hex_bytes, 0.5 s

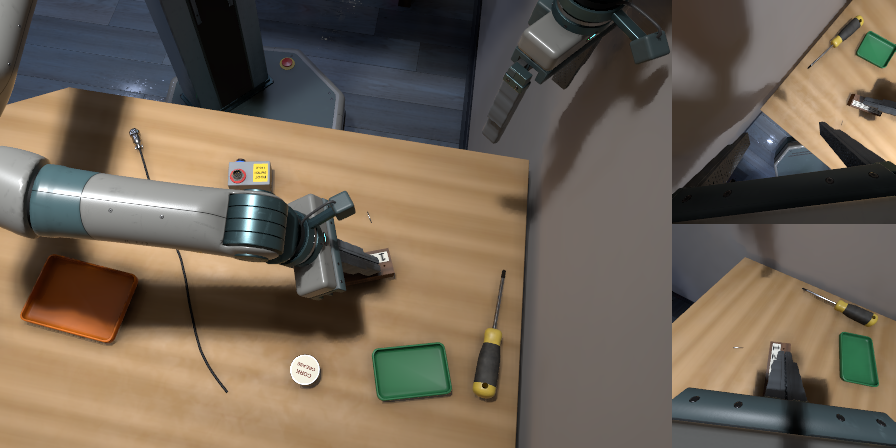R 55 780 259, 56 82 9, 16 0 -99, 1. L 265 607 431, 0 100 0, -77 0 -63, 128. Camera 1625, 1 92 39, 100 -1 0

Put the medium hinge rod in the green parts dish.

8EE8036A5800800800FFF800800800800800800000
